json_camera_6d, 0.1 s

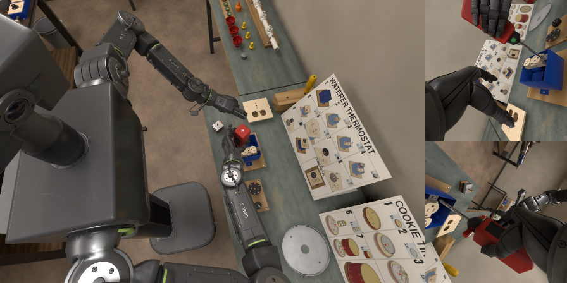R 102 -17 785, 65 -54 53, -75 -54 38, 36, tips 18 10 105, 17 59 106, 2 57 106, -10 56 102, -24 83 88. L 88 -114 889, 49 20 85, -80 -28 53, 81, tips 13 10 103, 20 -86 105, 5 -90 105, -8 -34 55, -18 -33 50. Base. Camera 953, -6 -40 -92
{"right": {"position": [0.102, -0.017, 0.785], "rotation": [-0.081, 0.651, 0.755, -0.752, -0.537, 0.383], "gripper": 0.036, "thumb": [0.018, 0.010, 0.105], "index": [0.017, 0.059, 0.106], "middle": [0.002, 0.057, 0.106], "ring": [-0.010, 0.056, 0.102], "little": [-0.024, 0.083, 0.088]}, "left": {"position": [0.088, -0.114, 0.889], "rotation": [-0.348, 0.937, -0.026, -0.801, -0.283, 0.528], "gripper": 0.081, "thumb": [0.013, 0.010, 0.103], "index": [0.020, -0.086, 0.105], "middle": [0.005, -0.090, 0.105], "ring": [-0.008, -0.034, 0.055], "little": [-0.018, -0.033, 0.050]}, "base": [0.000, 0.000, 0.000]}

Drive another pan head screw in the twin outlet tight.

{"right": {"position": [0.101, -0.018, 0.782], "rotation": [-0.081, 0.652, 0.754, -0.752, -0.536, 0.383], "gripper": 0.021, "thumb": [0.015, 0.038, 0.098], "index": [0.017, 0.045, 0.102], "middle": [0.003, 0.048, 0.103], "ring": [-0.011, 0.052, 0.101], "little": [-0.024, 0.083, 0.088]}, "left": {"position": [0.088, -0.114, 0.889], "rotation": [-0.348, 0.937, -0.026, -0.801, -0.283, 0.528], "gripper": 0.081, "thumb": [0.013, 0.010, 0.104], "index": [0.019, -0.089, 0.104], "middle": [0.005, -0.089, 0.105], "ring": [-0.008, -0.033, 0.055], "little": [-0.017, -0.033, 0.049]}, "base": [0.000, 0.000, 0.000]}
